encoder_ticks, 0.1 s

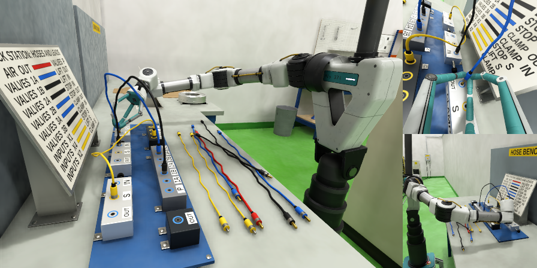R joints 73 62 -75 64 -38 56 -172, 743 -315 80, 46 72 -51, 85 -53 3, 6, tips 0 -16 198, 5 4 197, -5 3 197. Torso joints 275. Base. Camera 682 523 354, -29 -89 -35, -96 29 6
2884,2753,1191,2772,1612,2690,89,6,0,-16,198,5,4,197,-5,3,197,275,0,0,2048

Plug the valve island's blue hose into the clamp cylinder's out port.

2878,2749,1200,2769,1607,2692,91,22,0,15,185,-4,-18,189,3,-18,190,274,0,0,2048
